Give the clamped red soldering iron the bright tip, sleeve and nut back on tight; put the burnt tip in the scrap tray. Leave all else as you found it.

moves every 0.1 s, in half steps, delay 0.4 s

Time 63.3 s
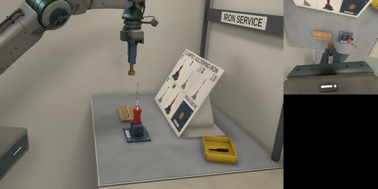C519 R492559513500600500541500409013e436507448

R512514449
R504518476498504499500
R499516496
hold
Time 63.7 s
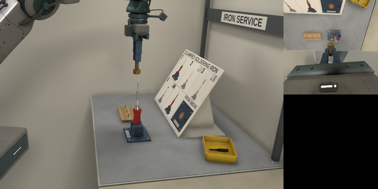C519 R497552492500600500529500404013e434499433

R502504501
hold
hold
hold
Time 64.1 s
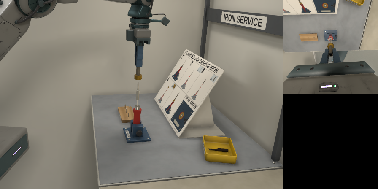C519 R498556487500600500526500403013e433498429

hold
R501516498
R501532498
R501548498
R500550500
R500544500
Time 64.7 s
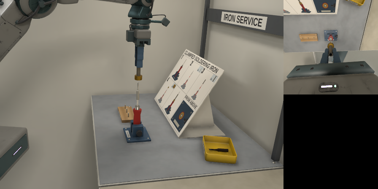C519 R499556487500600500526500403013e433498429

R500536500
R500538500
R500546500
R500550500
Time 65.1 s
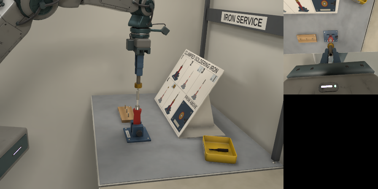C519 R499565487500600500526500404013e434499428

R500546500
R500536500
R500528500
R500522500
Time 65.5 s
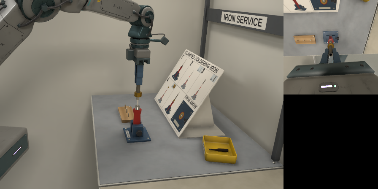C519 R499573487500600499526500403013e436500428

R500518500
R500510500
hold
hold
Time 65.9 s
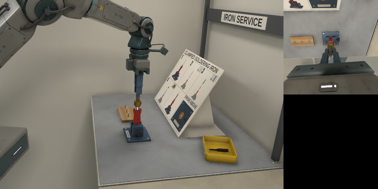C519 R499581487500600500526500404013e438502428

R500502500500500500525
hold
hold
hold
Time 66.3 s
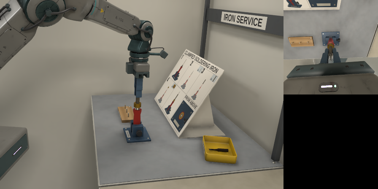C519 R499584487500600500526500404013e438503428

R501502498502494494500
R501506498506484483500
R501510498513470471500
R503514499519458460500
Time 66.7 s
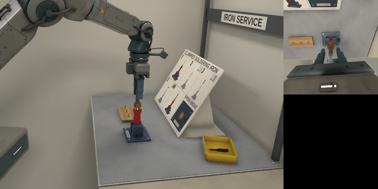C519 R499584487500600500526500404038e438503428

R502520501520458458500
R502526501519466465500
R499528504515476478500
R500526500
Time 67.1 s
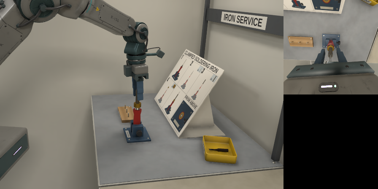C519 R499585487510599504537500407038e435499425

R500518500
R500510500
R500504500
hold
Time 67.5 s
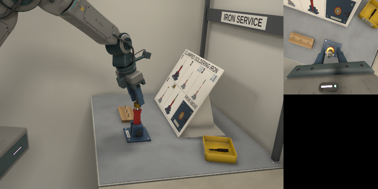C519 R499590487531593522559500419038e429494418

hold
hold
R500498500500500500462
hold
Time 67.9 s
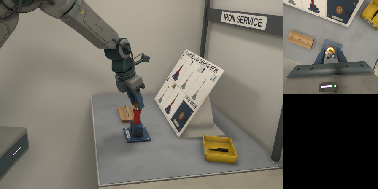C519 R499593487531592523560500420038e430494418

hold
hold
R503500499500510500500
R502500501500526500500
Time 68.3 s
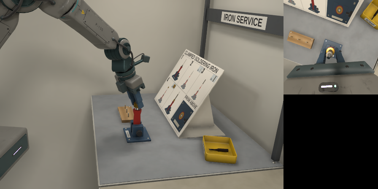C519 R499593487531592523560500420026e430494418

R500500500500550500500
R501502498500572500500
R501502498498592499500
R501502498498608499500
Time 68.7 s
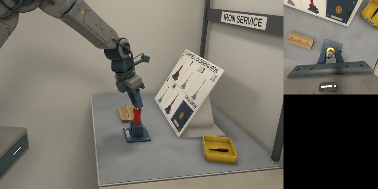C519 R499593487532592522556500417026e430494418

R501502498500618500500
R501502498500620500500
R499502497500620500500
R499502497498622499500
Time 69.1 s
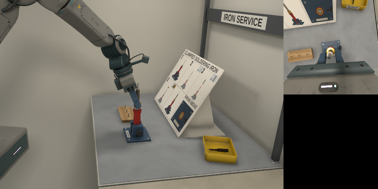C519 R499593487539592502505500400026e424492431

R499502497498622499500
R498502499498622499500
R498502499500620500500
R498502499500620500500
